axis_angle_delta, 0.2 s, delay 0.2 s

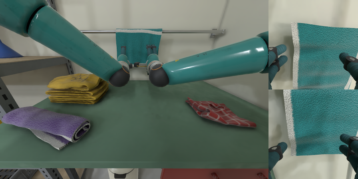R 720 -81 1023, 99 1 13, -13 0 99, 99, tips 0 -59 146, 12 58 147, -12 58 147. L 723 49 1019, 99 0 12, -12 1 99, 99, tips 0 59 146, 12 -57 146, -12 -58 147. Base. Head 0 24. Camera 201 0 1073, 91 0 -41, 0 -100 0

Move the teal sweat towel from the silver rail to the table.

right position: 0.1 0.1 0.0; rotation: -0.01 -1.00 -0.02 1.0; gripper: 10.0; thumb: 0.0 0.0 0.0; index: 0.0 0.0 0.0; middle: 0.0 0.0 0.0
left position: 0.1 0.0 0.4; rotation: -0.01 -1.00 0.01 1.0; gripper: 10.0; thumb: 0.0 0.0 0.0; index: 0.0 0.0 0.0; middle: 0.0 0.0 0.0
base: 0.0 0.0 0.0
